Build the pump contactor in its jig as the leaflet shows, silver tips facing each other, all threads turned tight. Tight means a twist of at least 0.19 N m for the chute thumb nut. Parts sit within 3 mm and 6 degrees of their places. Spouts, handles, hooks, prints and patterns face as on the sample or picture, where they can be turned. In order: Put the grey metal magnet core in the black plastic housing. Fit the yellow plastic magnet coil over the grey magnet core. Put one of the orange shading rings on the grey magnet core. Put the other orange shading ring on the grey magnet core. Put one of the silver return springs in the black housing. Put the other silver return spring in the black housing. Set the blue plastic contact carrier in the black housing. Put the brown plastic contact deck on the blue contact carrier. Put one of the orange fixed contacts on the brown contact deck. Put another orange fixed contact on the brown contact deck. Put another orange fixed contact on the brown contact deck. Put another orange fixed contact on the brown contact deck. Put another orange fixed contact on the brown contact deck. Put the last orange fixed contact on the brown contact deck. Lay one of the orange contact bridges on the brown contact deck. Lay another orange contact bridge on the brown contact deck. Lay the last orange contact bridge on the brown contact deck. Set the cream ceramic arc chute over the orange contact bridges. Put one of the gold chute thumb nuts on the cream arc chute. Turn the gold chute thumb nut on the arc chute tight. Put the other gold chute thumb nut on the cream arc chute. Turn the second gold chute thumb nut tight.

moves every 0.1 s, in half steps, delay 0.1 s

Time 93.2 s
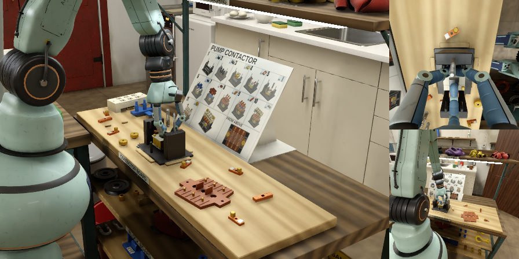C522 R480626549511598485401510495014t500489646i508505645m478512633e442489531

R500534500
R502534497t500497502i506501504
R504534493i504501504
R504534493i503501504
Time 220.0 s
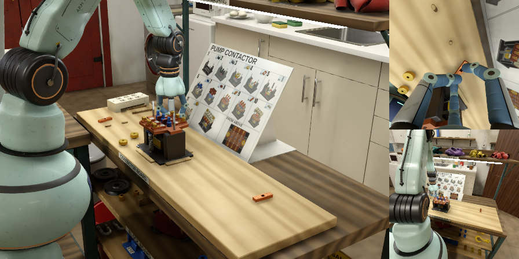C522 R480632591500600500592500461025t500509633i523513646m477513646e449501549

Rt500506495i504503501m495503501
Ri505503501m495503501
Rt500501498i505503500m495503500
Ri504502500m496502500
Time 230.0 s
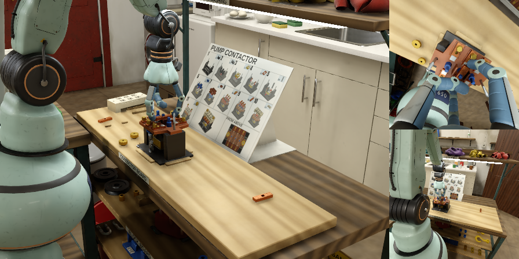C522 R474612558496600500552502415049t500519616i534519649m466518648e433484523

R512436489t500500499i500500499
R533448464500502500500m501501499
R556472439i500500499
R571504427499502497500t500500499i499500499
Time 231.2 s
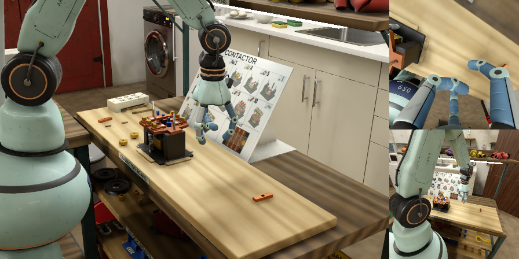C522 R511616520497600500549502413049t500519615i534519647m466519646e451490515

R572544422499502497500t500500499
R570544424t500499499
R569542426498502496500
R562540433t500500499
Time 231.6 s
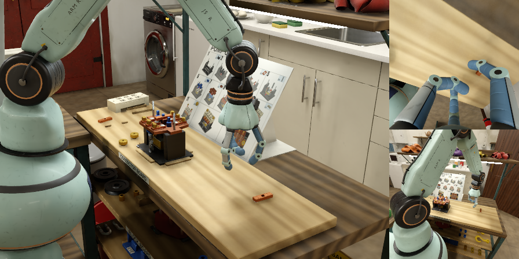C522 R527626504498600501548501412049t500519615i534519647m466519646e466499509

R552532445t500501498
R537522462499500497500
R521514478
R509508489t500500501
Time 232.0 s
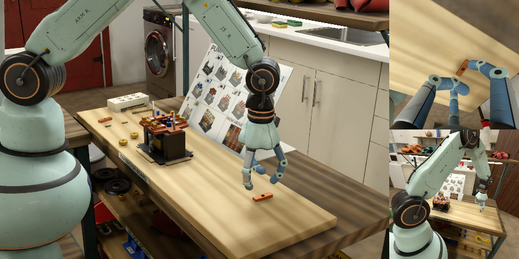C522 R537632493499600500548501412049t500520613i534519647m466519646e476508503

hold
hold
Rt500500501
Rt500500502i502501500m498501500
Rt500500501
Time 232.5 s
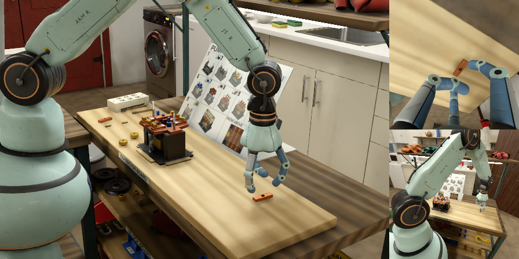C522 R537632492500600500548500412049t500520614i534519647m466519646e476509502

Rt500500499
Rt500499499m499501500
hold
Rt500500499
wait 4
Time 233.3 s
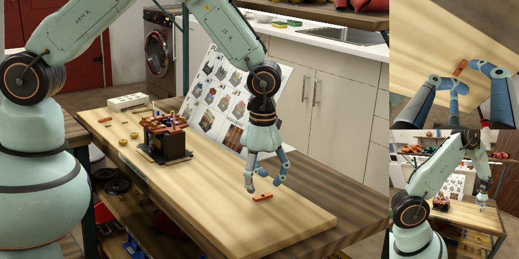C522 R537632492500600500548500412052t500519613i535520647m464521646e476509502

R501510503t500500501
R500520504
R501526503t500500502
R499528502t500500501
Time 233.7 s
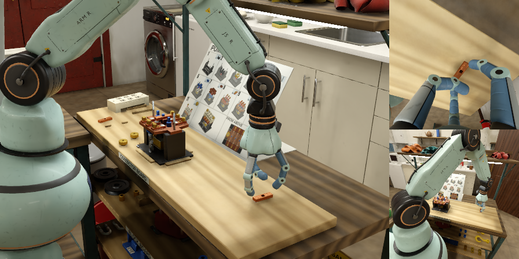C522 R537635493500600500548500412052t500519614i535520647m464521646e477510503

R499524502t500500499
R500516500t500499499
hold
Rt500500499
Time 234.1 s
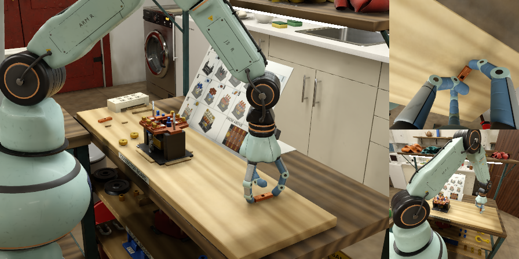C522 R537640493500600500548500412051t500519614i535520647m464521646e480513502

R500502500t500500498
Rt500501498
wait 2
R500500500t500500501m500500501
R500498500
Rt500500502
hold
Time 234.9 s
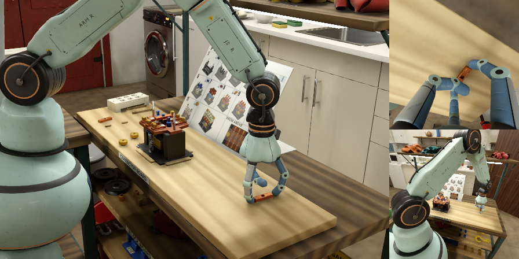C522 R537639493500600500548500412052t500520613i535520647m464521647e480513502

Rt500500502
Rt500500501
Rt500500499i495498500m506497499
Rt500499500i496498500m505497500
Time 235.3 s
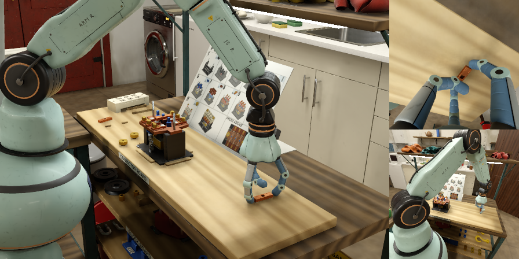C522 R537639493500600500548500412052t500520615i535520647m464521647e480513502

Rt500499500i496498500m505497500
Rt500500499i496497500m504497500
Rm505497500
Ri496498500
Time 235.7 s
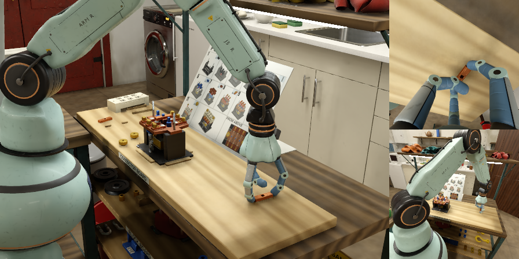C522 R537639493500600500548500412045t500519614i532518647m468518647e480513502

Rt500500499i496500500m504499500
hold
Rm504500499
Rt500500501i496499499
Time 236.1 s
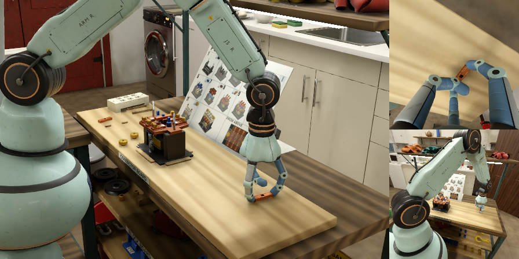C522 R537639493500600500548500412044t500519613i532518648m469516648e480513502

hold
hold
R500490500
R499478502
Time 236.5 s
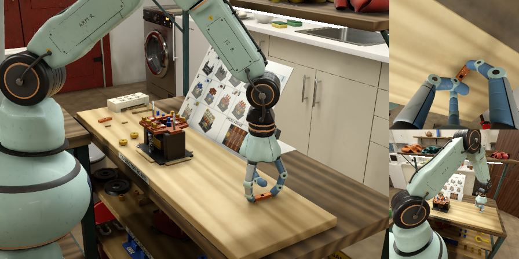C522 R537639493500600500548500412044t500520614i532517647m469516648e480513502

R491460511
R479446522
R458444542500498500500
R442448560
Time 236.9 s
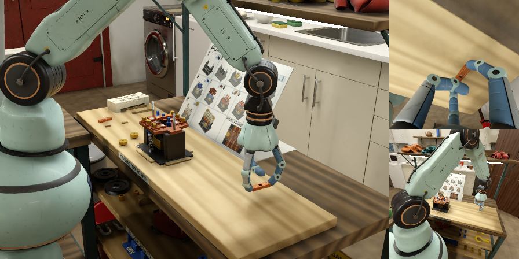C522 R535631495500600500548500412044t500519614i532517647m469516648e475507504

R434452569500498500500
R431458570500496500500
R431460570
R432460573499498502500
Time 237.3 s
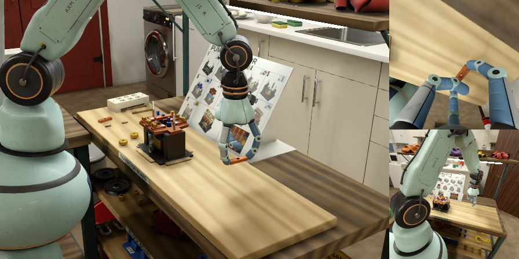C522 R521621509501600500550499413044t500519614i532517647m469517648e461496511

R432460573499498502500
R431462570
R430460571502496501500
R432460573
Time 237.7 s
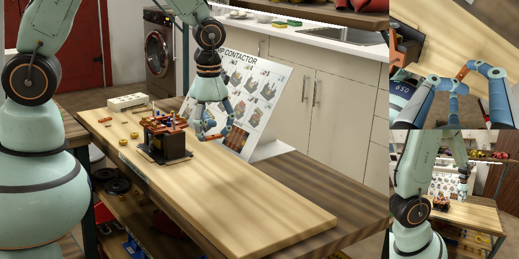C522 R506612524501600499551498414044t500520614i532517647m469517648e446488516

R432460573501498503500
R432462573501498503500
R429468573501496503500
R431480570
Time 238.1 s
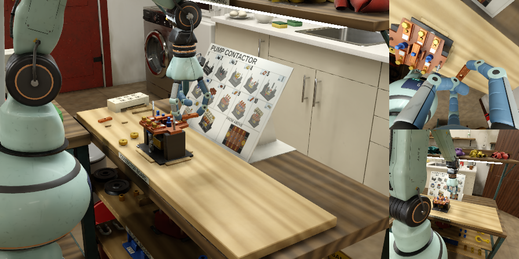C522 R491604540501600498553498415044t500519614i532517647m469516648e431482517

R447510556
R466536538502498501500
R484540521
R496528507
